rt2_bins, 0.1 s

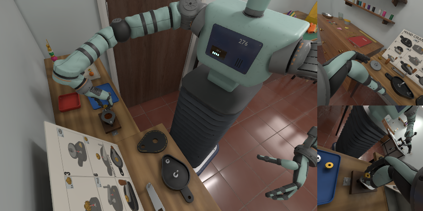R 511 -262 70, 0 0 -100, -65 76 0, 10, tips 14 28 104, 21 51 105, 5 49 105. L 340 323 154, 54 -71 -45, -72 -67 19, 81, tips 13 10 103, 18 -89 104, 3 -89 105. Base. Camera 682 184 601, -50 -42 -76, -71 70 8

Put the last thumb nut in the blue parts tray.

0 127 124 128 128 128 112 255 128 128 128 128 128 128 128 128 128 128 128 128 128 128 128 0 128 128 128 128 128 128 128 128 128 128 128 128
